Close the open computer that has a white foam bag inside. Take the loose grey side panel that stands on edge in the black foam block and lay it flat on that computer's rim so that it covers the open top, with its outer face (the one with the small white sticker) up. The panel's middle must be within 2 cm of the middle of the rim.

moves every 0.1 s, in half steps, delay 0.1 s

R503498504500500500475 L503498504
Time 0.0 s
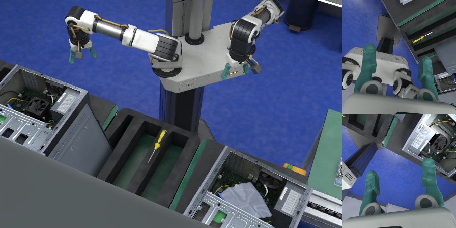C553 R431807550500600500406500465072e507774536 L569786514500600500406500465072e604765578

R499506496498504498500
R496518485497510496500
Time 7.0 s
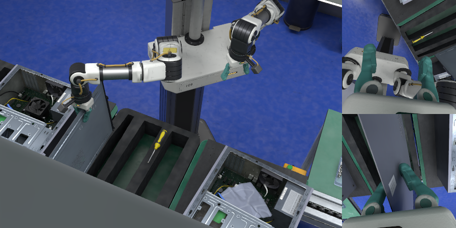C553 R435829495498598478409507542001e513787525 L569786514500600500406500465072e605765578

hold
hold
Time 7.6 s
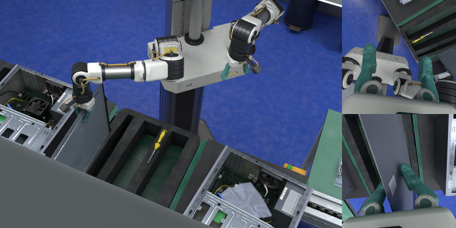C553 R436827492494596474406503533001e515786525 L569786514500600500406500465072e605765578

R518478475489472518500
R520476473485470521500
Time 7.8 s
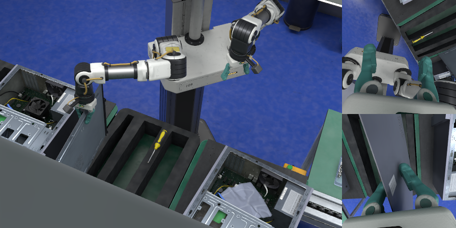C553 R437826490492595471404500526001e518786526 L569786514500600500406500465072e605765578

R522476470485468523500
R523476468485466523500
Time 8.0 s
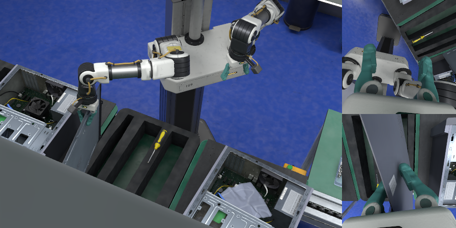C553 R439825487488593465402494516001e521785527 L569786514500600500406500465072e604765578

R523476468483466523500
R523476468483466521500
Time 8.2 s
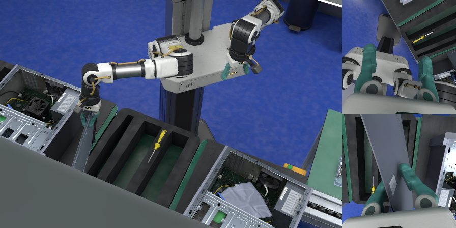C553 R441823483486590460401487505001e523784528 L569786514500600500406500465072e604765578

R524476470483466521500
R526476470483466521500
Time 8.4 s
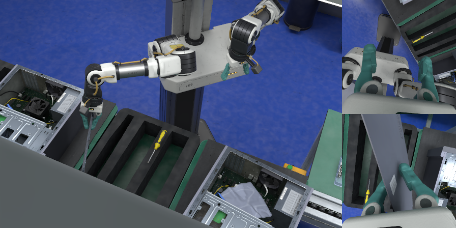C553 R443822480486588454402481494001e525783529 L569786514500600500406500465072e604765578

R525478468479466521500
R528478469479466520500
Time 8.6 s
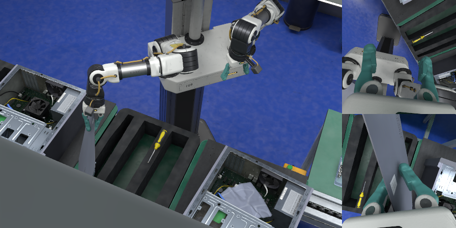C553 R446820476486584447406473482001e527782531 L569786514500600500406500465072e604765578

R528478469476466518500
R527478467473466518500
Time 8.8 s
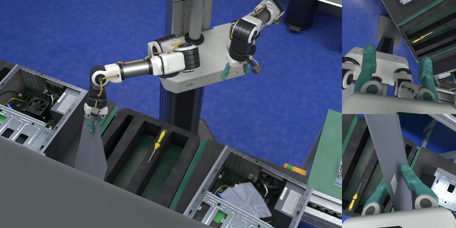C553 R448819474488581443409469474002e528781532 L569786514500600500406500465072e604765578

R527478467470466517500
R530478469468466515500
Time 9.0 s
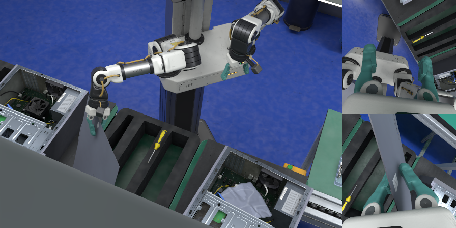C553 R450818470491577437414462466002e528779533 L569786514500600500406500465072e604765578

R532478471464466514500
R534480472462468514500
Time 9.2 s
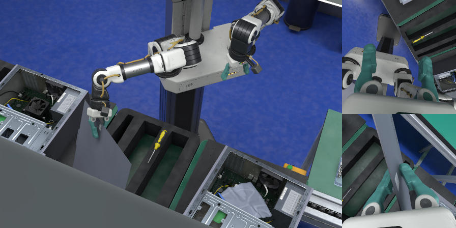C553 R453817467496571430420455459002e528778534 L569786514500600500406500465072e604765578

R534482474464468514500
R535486478470466513500
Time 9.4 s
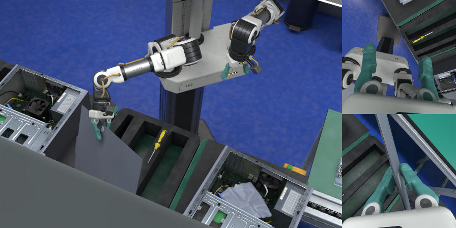C553 R457816463502561421429445456002e528776535 L569786514500600500406500465072e604765578

R536488482473464510500
R536492484473464510500
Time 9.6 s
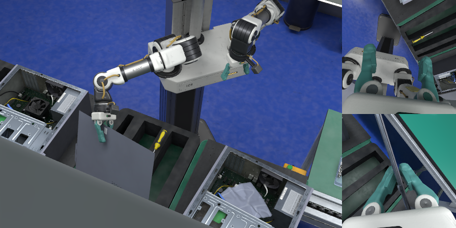C553 R459816462508557418435441452002e527776536 L569786514500600500406500465072e605765578

R538492486473466508500
R541494488471466509500
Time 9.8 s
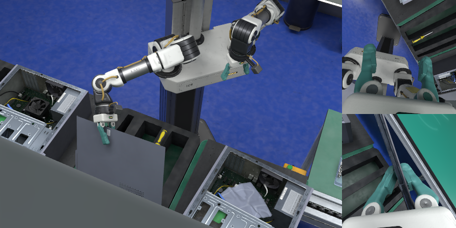C553 R462816459516551416443435450002e525775536 L569786514500600500406500465072e604765578

R545494489473466508500
R547498491471466507500
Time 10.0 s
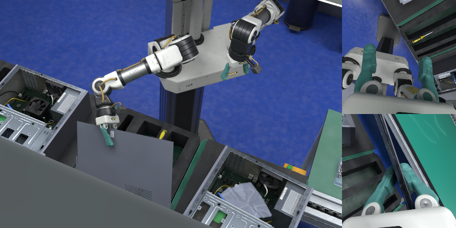C553 R467816458527544414453428448002e524775535 L569786514500600500406500465072e604765578

R549500492471468507500
R552502496470466505500
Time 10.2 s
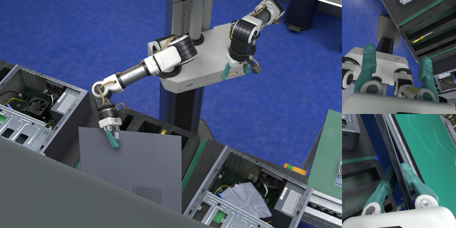C553 R471817457533539414459424449002e523776535 L569786514500600500406500465072e604765578

R556504497468466503500
R557508499468468501500
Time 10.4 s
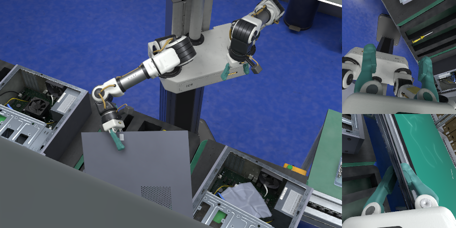C553 R476818456543533416466420451002e521776534 L569786514500600500406500465072e604765578

R561512501468468501500
R563514502468468503500
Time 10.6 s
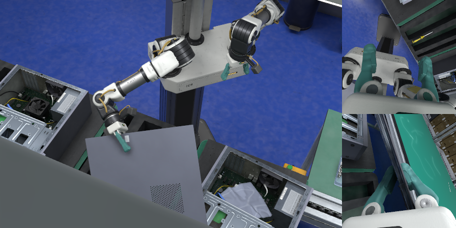C553 R481819455551526418472415456002e521778532 L569786514500600500406500465072e604765578

R567518504468468501500
R567522504465470499500
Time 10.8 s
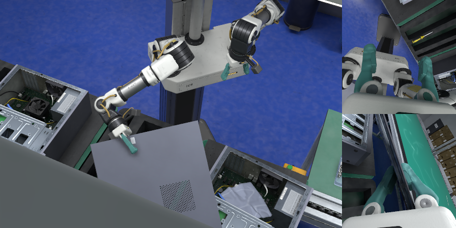C553 R489822455561518423479410463002e521780531 L569786514500600500406500465072e604765578

R572528505467468497500
R572530505467468497500e484526478
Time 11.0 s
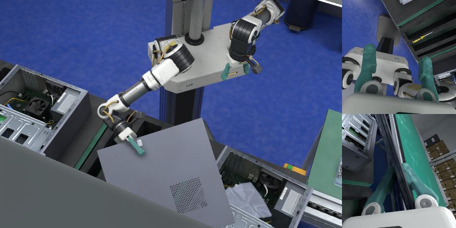C553 R494825455567513427482407467002e520782529 L569786514500600500406500465072e604765578

R574536505465468495500e475522482
R576540504465470493500e467522481
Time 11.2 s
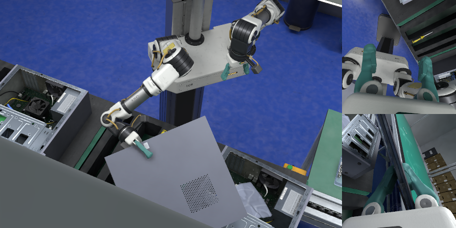C553 R502830455577505436486404477002e519784527 L569786514500600500406500465072e604765578

R578548504464470491500e462530478 L501498506
R580554504466470491500e458538474
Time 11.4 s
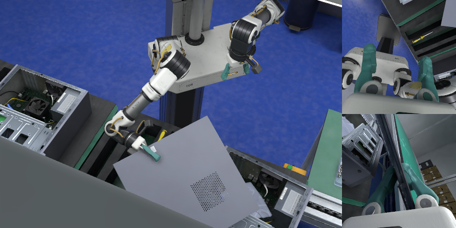C553 R510835455583498444487402485002e516786525 L569786514500600500406500465072e605765578

R581562501468470487500e453552471
R585566501467470485500e453566469
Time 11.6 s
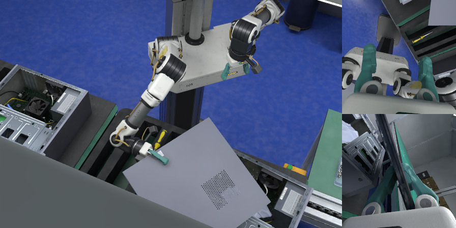C553 R515840455587493452487401491002e512791523 L569786514500600500406500465072e605765578

R585572501469472483500e455580469
R581572500473474480500e457594470
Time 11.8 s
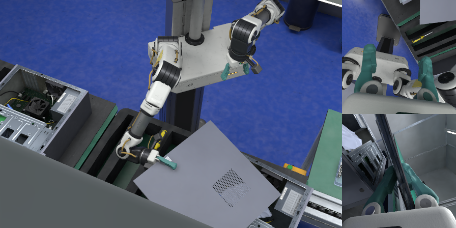C553 R523847454592486462484401499002e508797520 L569786514500600500406500465072e604765578

R573568501477478479500e460598476
R565558500480480479500e469600483
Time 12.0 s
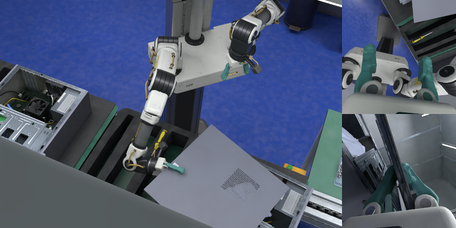C553 R532856453594478474478403505002e504806517 L569786514500600500406500465072e604765578

R551546502485486482500e484588488
R541536502489488483500
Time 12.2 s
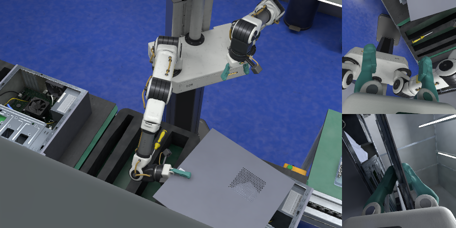C553 R536859453594474479475403507002e503814516 L569786514500600500406500465072e604765578

R533526503494492485500
R525518504496494486500
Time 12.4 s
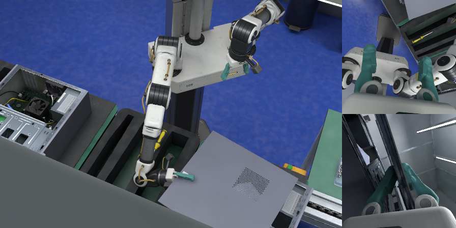C553 R539863453594471483472404508002e503820516 L569786514500600500406500465072e604765578

R515506504
R507498505
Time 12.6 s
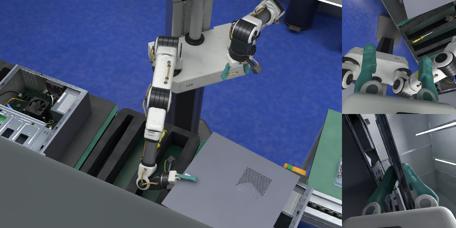C553 R540865453594470484471405508002e504823516 L569786514500600500406500465072e604765578

R503492506497500492500
hold
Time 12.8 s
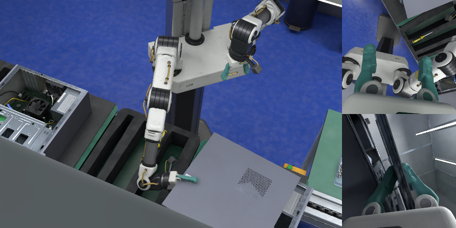C553 R540865453594470484471405508002e504823516 L569786514500600500406500465072e604765578

R503492506498498488500
hold
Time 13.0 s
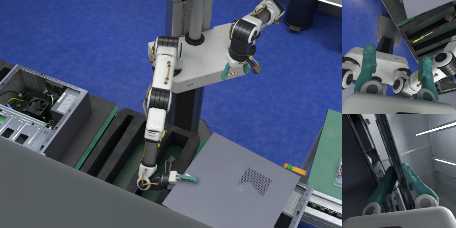C553 R540865453594469485470405508002e504823516 L569786514500600500406500465072e604765578

R503492504500500488500
hold
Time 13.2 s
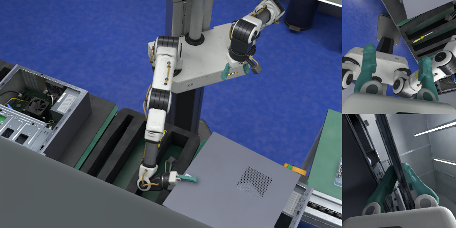C553 R540865453594468484469405507002e504824516 L569786514500600500406500465072e604765578

R503492504498500490500
hold
